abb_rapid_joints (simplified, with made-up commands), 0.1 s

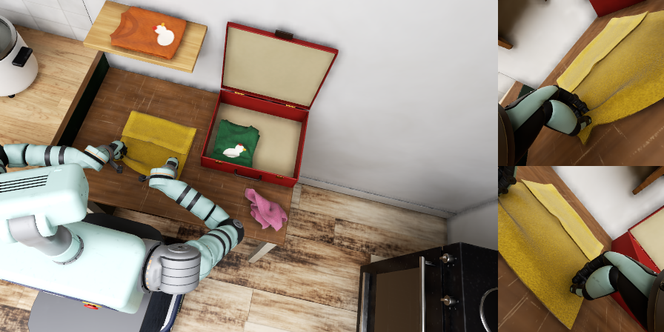R joints 35 29 -55 114 41 -108 103, 418 -67 819, 0 0 -100, 100 0 0, 1, tips 13 32 104, 18 46 105, 4 45 105. L joints 44 49 -67 118 43 -91 108, 429 143 813, 0 -1 -100, -100 0 0, 0, tips 15 -35 102, 21 -47 104, 4 -46 103. Torso joints 270. Base. Camera -7 -322 2036, 40 -2 -92, 23 -97 12
T_ROB_R: MoveAbsJ [35.0,28.8,-55.5,114.2,41.0,-108.4,103.1], v10, fine, tool0;
T_ROB_R: g_MoveTo 0.6;
T_ROB_R: Set_thumb [12.7,32.1,104.4];
T_ROB_R: Set_index [17.6,45.6,105.1];
T_ROB_R: Set_middle [3.6,45.1,105.3];
T_ROB_L: MoveAbsJ [43.9,48.9,-67.1,117.9,43.1,-91.1,108.3], v10, fine, tool0;
T_ROB_L: g_MoveTo 0.0;
T_ROB_L: Set_thumb [15.1,-34.8,102.0];
T_ROB_L: Set_index [20.7,-46.9,103.9];
T_ROB_L: Set_middle [4.0,-46.2,103.3];
Set_torso [270.2];
Set_base [0.0,0.0,0.0];

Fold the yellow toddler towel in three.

T_ROB_R: MoveAbsJ [35.1,28.7,-55.5,114.0,41.0,-108.3,103.1], v10, fine, tool0;
T_ROB_R: g_MoveTo 0.2;
T_ROB_R: Set_thumb [12.7,36.1,104.4];
T_ROB_R: Set_index [17.6,41.6,105.1];
T_ROB_R: Set_middle [3.6,41.6,105.4];
T_ROB_L: MoveAbsJ [43.9,48.7,-67.3,117.3,42.8,-90.5,108.0], v30, fine, tool0;
T_ROB_L: Set_thumb [16.4,-57.1,90.7];
T_ROB_L: Set_index [16.7,-31.5,96.8];
T_ROB_L: Set_middle [4.3,-40.4,101.0];
Set_base [0.1,0.2,0.0];
